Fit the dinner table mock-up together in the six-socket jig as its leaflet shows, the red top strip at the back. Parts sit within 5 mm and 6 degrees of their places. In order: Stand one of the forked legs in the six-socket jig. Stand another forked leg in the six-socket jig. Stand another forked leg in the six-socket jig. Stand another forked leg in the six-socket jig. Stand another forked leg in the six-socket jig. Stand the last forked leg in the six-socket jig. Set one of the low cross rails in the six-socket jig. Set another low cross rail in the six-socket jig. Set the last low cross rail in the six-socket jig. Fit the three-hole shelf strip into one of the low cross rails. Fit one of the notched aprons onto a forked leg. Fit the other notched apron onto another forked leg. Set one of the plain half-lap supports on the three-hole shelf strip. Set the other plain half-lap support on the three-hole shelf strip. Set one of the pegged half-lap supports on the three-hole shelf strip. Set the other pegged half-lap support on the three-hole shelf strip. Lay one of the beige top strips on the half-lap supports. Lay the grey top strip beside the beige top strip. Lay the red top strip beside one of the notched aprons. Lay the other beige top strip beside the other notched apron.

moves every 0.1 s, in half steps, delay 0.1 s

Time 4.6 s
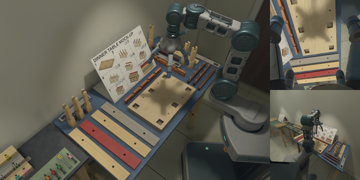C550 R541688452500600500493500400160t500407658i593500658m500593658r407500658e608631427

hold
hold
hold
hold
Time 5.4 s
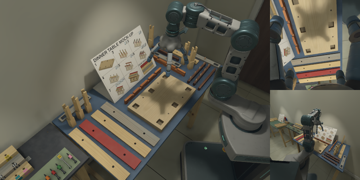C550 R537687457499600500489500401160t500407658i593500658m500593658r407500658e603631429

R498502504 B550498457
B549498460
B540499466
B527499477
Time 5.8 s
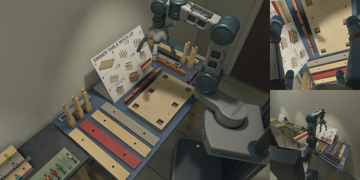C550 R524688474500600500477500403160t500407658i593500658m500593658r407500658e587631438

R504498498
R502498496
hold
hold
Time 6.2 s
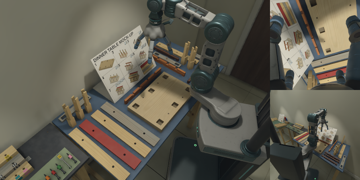C550 R523687476500600500476500403160t500407658i593500658m500593658r407500658e584631440

hold
hold
hold
hold
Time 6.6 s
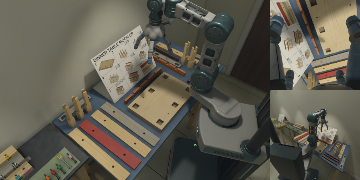C550 R523687476500600500476500403160t500407658i593500658m500593658r407500658e584631439

Rt500507500i493500500m500493500r507500500
Rt500512500i488500500m500488500r512500500
Rt500511500
Rt500511499i489500499m500489499r511500499
Rt500511500i489500500m500489500r511500500
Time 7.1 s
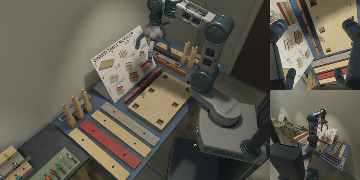C550 R523687476500600500476500403147t500417658i583500658m500583658r417500658e585631439

Rt500511500i489500500m500489500r511500500
Rt500512500i488500500m500488500r512500500
Rt500512500i489500500m500489500r511500500
Rt500511500i489500500m500489500r511500500
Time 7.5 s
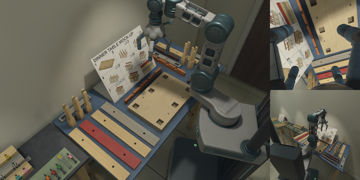C550 R523687476500600500476500403121t500431658i571500658m500571658r429500658e585631439

Rt500512500i489500500m500489500r511500500
Rt500512500i489500500m500489500r511500500
Rt500512500i488500500m500488500r512500500
Rt500512500i488500500m500488500r512500500
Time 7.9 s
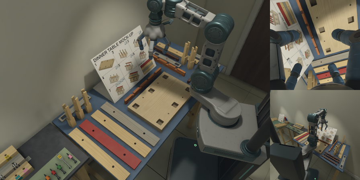C550 R523687476500600500476500403093t500446658i558500658m500558658r442500658e585631439

Rt500512500i488500500m500488500r512500500
Rt500512500i488500500m500488500r512500500
Rt500511500i487500500m500487500r513500500
Rt500506500i488500500m500488500r512500500
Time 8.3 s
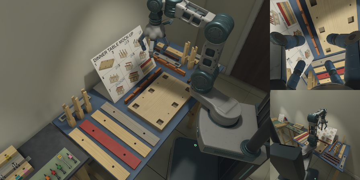C550 R523687476500600500476500403065t500460658i545500658m500545658r455500658e585631439

Rt500504500i494500500m500494500r506500500
Ri498500499m500498499r502500499
Rt500505499i494500498m500494498r506500498
Rt500500499i498500500m500498500r502500500
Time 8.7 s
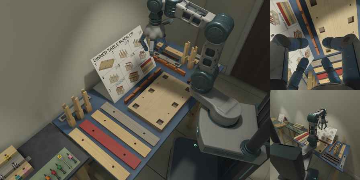C550 R523687476500600500476500403048t500468658i535500657m500535657r465500657e585631439

Rt500499500
hold
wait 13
R500500504
R501504522502498502500e490500491
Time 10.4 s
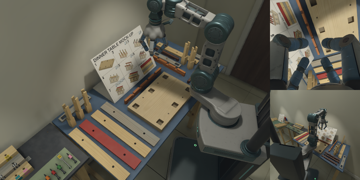C550 R523687476500600500476500403046t500467658i533500658m500533658r467500658e585631439

R504510540504494504500e488500493
R505512556506492504500e494500508
R507516583510490509500e498500526
R508522601511488511500e500502536
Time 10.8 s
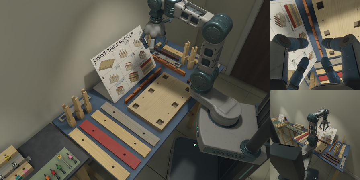C550 R524689485497600503480502402046t500467658i533500658m500533658r467500658e583631440

R508524607511486511500
R506524609513486511500
R507524611513486511500
R508524609511486511500
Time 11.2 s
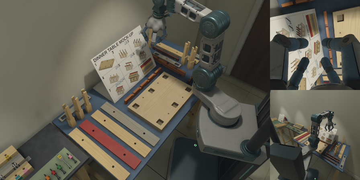C550 R525694508489599510489509401046t500467658i533500658m500533658r467500658e582632449

R508524609511486513500
R507524611513488513500
R507522611513488513500
R508524609513486513500
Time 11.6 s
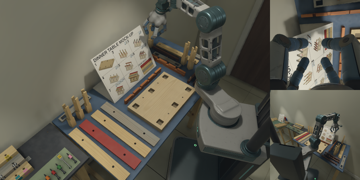C550 R526699531480597516498516401046t500467658i533500658m500533658r467500658e582635461

R508524609511486513500
R507524611511486513500
R507526611513486513500
R508528609513488513500
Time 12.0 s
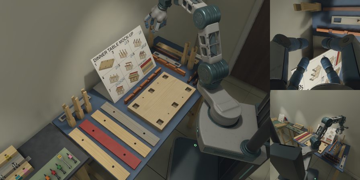C550 R527704554471594520507523403046t500467658i533500658m500533658r467500658e582641477

R506526609511488513500
R506528599511488511500
R505534576510490509500
R501528546506494506500
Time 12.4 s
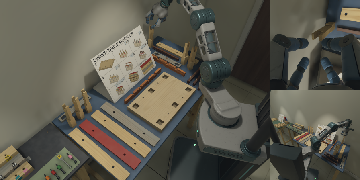C550 R529710575463590525513531406046t500467658i533500658m500533658r467500658e584656495

R501516522
hold
R500498502502500502500
hold
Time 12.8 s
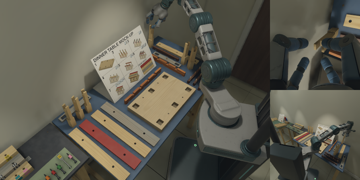C550 R529713579461588525514533407046t500467658i533500658m500533658r467500658e585664502

hold
hold
hold
R498500498
R496500498
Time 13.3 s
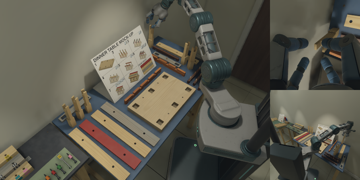C550 R529713579460588526514534407046t500467658i533500658m500533658r467500658e585663501

hold
hold
hold
R500520500
R500542500
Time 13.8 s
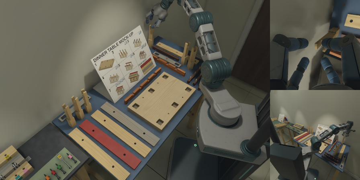C550 R528713579460588526514534407046t500467658i533500658m500533658r467500658e585662500

R500556500
R502560500
R502554500500500498500
R500544500
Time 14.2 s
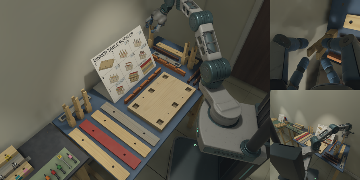C550 R529724579460588525514533407046t500467658i533500658m500533658r467500658e584661499

R498534500
R500524500
R500512498
hold
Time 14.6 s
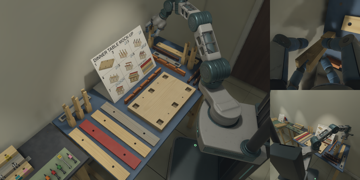C550 R529732579461589525515533407046t500467658i533500658m500533658r467500658e583661499

R500500500
hold
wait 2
Rt500506500i494500500m500493500r507500500
Rt500512500i487500500m500487500r513500500
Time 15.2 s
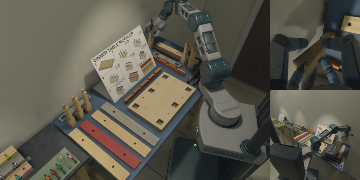C550 R529732579461588525515533407046t500467658i533500658m500533658r467500658e583661499

Rt500512500m500487500r513500500
Rt500502499i496500499m500496499r504500499
Rt500506496i489500494m500489494r511500494
Rt500513492i480500488m500479488r521500488
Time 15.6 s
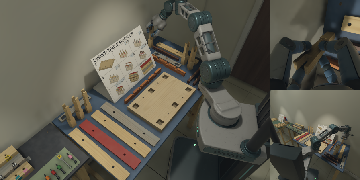C550 R529732579461589525515533407029t500476658i524500658m500524658r476500658e583661499

R500498500t500517491i474500485m500474485r526500485
R500494500t500516492m500476486
R500486500t500515493i477500487r524500487
R500464498
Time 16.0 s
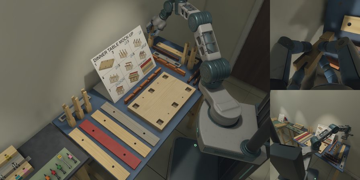C550 R529732579461589525515533407025t500478656i522500656m500522656r478500656e583661499

R500442494
R505436476
R511442457500502500500
R514456427
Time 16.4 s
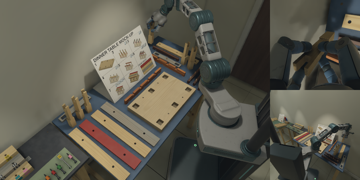C550 R529722577461588526514533407024t500478656i522500656m500522656r478500656e584658497

R518470403500504500500e527418413
R522480391498504500500e532424404
R529482389498504500500
R525482389498504500500
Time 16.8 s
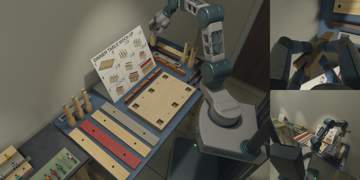C550 R533715559461588527512534407024t500478656i522500656m500522656r478500656e589641479

R523484389498504498500
R525486389498504498500
R525492389498504498500
R523500389498504500500
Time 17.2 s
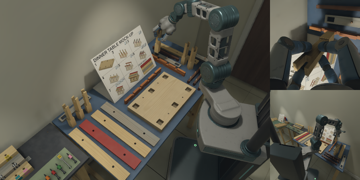C550 R538711536462588529509534406024t500478656i522500656m500522656r478500656e596632458

R523510389496504500500
R522516391496504498500
R522518397498504498500
R514514427
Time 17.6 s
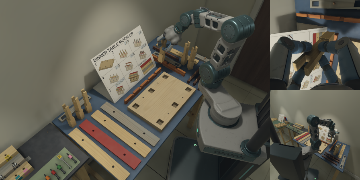C550 R543713513463588530505534406024t500478656i522500656m500522656r478500656e604632437

R508508462
R503506482
R503504484
R503504482
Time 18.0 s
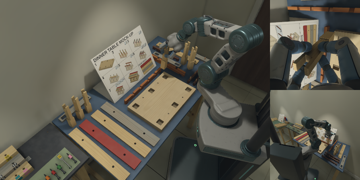C550 R546715503463588530504534406024t500478656i522500656m500522656r478500656e609635427

R503504484
R503506484498502500500
R503504482
R503504484e539504514
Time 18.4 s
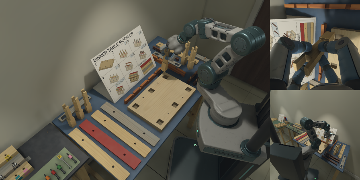C550 R547716499463588530504533406024t500478656i522500656m500522656r478500656e611636424

R503506484e571498546
R507510482e580494563
R505524478e562488566
R503532476500500500500e541486558
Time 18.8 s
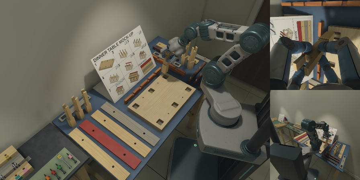C550 R548718495464588530503533406024t500478656i522500656m500522656r478500656e625635435

R503522484e518490533
hold
hold
hold
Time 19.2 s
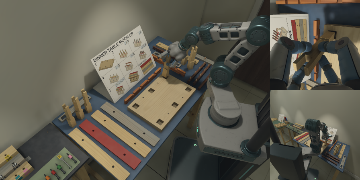C550 R548722492464588530503533406024t500478656i522500656m500522656r478500656e627634439

hold
Rt500514494i477499487r524499487
Ri477499487r524499487
R500504500i477499487r524499487
R502508502498498498500i477499487r524499487
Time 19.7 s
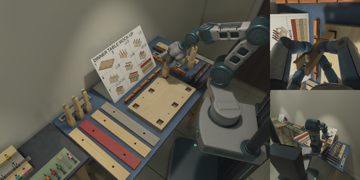C550 R548722492464588529503533406024t500478656i522500656m500521656r478500656e627634439

R502510502i477499487r524499487e493492514
R500510502498498498500i477499487r524499487e495492518
R502510500i477499487r524499487e495496514
R500510500i477499487r524499486e496498508
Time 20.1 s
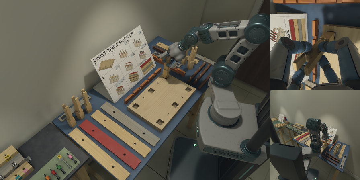C550 R548724493465589528505532405024t500478656i522500656m500521656r478500656e626633442

R500512500i477499487r524499486e496498508
R500512500i477499487r524499487e495498510
R500510500i476499487r524499487e496498508
R500510500i476498487r524498487e496498508
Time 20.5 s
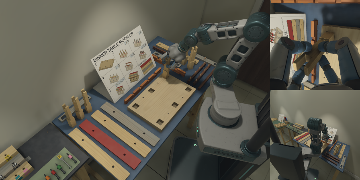C550 R548727493465589528505532405024t500478656i522500656m500521656r479500656e625632444

R500512500i477498487r524498487e496498508
R500512500i477498487r524498487e496498508
R500510500i477498487r524498487e496498508
R500510500i476498487r524498487
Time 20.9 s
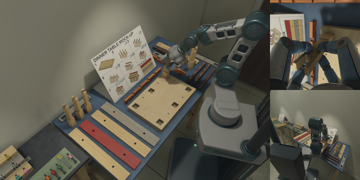C550 R548729493465589528505532405024t500478656i522500656m500521656r479500656e624632445

R500510500i476498487r524498487
R500510500i477498487r524498487
Ri477498487r524498487
R500500500i477498487r524498487
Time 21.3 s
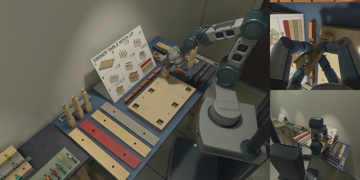C550 R548731493464589528505532405024t500478656i522500656m500521656r479500656e623631446

Ri477498487r524498486
Ri477498487r524498487
Ri477498487r524498487
Ri477498487r524498487
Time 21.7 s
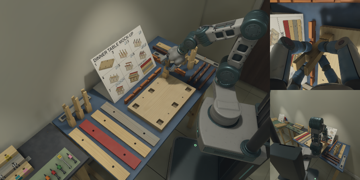C550 R548731493465589528505532405024t500478656i522500656m500521656r479500656e623632446

Ri477498487r524498486
R500500498t500510496i483499492m500483492r517499492
Rt500503499i495500498m500495498r505500498
Rt500499500i501500500m500501500r499500500
Rt500497500i503500500m500503500r497500500
Rt500495500i505500500m500506500r494500500
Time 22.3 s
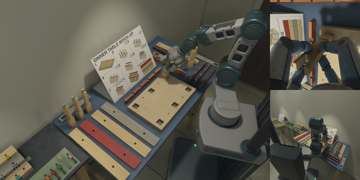C550 R548731493465589528505532405028t500476657i524500657m500523657r477500657e623632446

Rt500492500i508500500m500509500r491500500
Rt500491500r492500500
Rt500495501i505500501
R500494500t500499501m500502501r498500501
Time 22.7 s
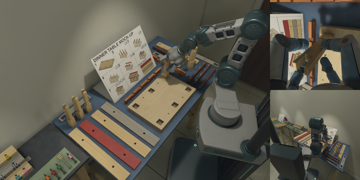C550 R548731493465589528505532405045t500467657i531500657m500531657r468500657e623632446

R500468500
R502438500e537500492
R506416500498502500500e545500489
R516412503496502498500e541502484
